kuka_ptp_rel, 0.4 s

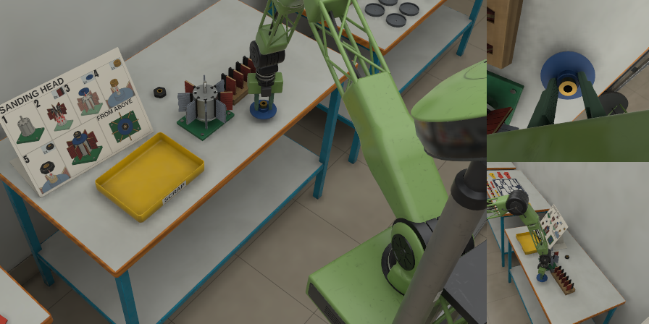R joints 11 62 96 0 22 -162, 887 -163 28, 0 0 -100, -49 -87 0, 35. Torso joints 816. Base. Camera -320 775 1506, 53 -38 -76, -56 -83 3

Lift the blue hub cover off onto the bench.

PTP_REL {A1 0.08, A2 1.33, A3 -0.50, A4 0.01, A5 -0.81, A6 -0.09}
GRIP(26.4)
